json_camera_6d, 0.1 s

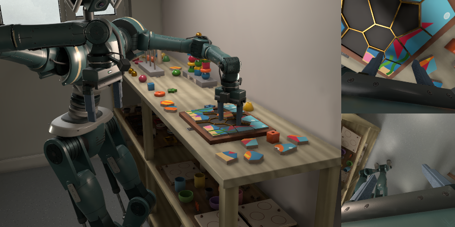R -173 -9 1056, 3 94 33, -44 31 -84, 110. L 225 23 1505, 3 95 32, 73 20 -66, 71. Base. Camera 597, -3 -94 -33
{"right": {"position": [-0.173, -0.009, 1.056], "rotation": [0.897, 0.122, -0.425, -0.441, 0.312, -0.842], "gripper": 0.110}, "left": {"position": [0.225, 0.023, 1.505], "rotation": [0.686, -0.253, 0.682, 0.727, 0.198, -0.658], "gripper": 0.071}, "base": [0.000, 0.000, 0.000]}

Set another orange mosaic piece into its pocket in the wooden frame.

{"right": {"position": [-0.173, -0.009, 1.056], "rotation": [0.897, 0.121, -0.425, -0.441, 0.312, -0.842], "gripper": 0.110}, "left": {"position": [0.224, 0.005, 1.499], "rotation": [0.647, -0.263, 0.716, 0.762, 0.184, -0.621], "gripper": 0.071}, "base": [0.000, 0.000, 0.000]}
